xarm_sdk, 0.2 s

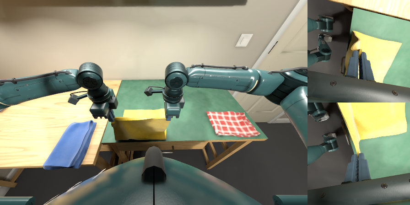R 386 -64 951, 4 0 -100, 100 0 4, 2. L 382 183 950, 3 1 -100, 100 1 3, 4. Base. Head 0 45. Camera 111 0 1317, 71 0 -71, 0 -100 0
right.set_servo_cartesian([385.7, -63.7, 950.7, 177.7, 0.2, 90.0])
right.set_gripper_position(19)
left.set_servo_cartesian([381.7, 183.4, 950.3, 178.5, -0.5, 90.3])
left.set_gripper_position(34)
base.move(0.0, 0.0, 0.0)
head.move(0.1, 45.1)

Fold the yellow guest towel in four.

right.set_servo_cartesian([406.8, -63.7, 941.4, 178.6, 0.2, 90.0])
right.set_gripper_position(10)
left.set_servo_cartesian([402.7, 183.8, 940.8, 179.4, -0.8, 90.3])
left.set_gripper_position(49)
base.move(0.2, 0.1, 0.0)
head.move(0.1, 45.0)
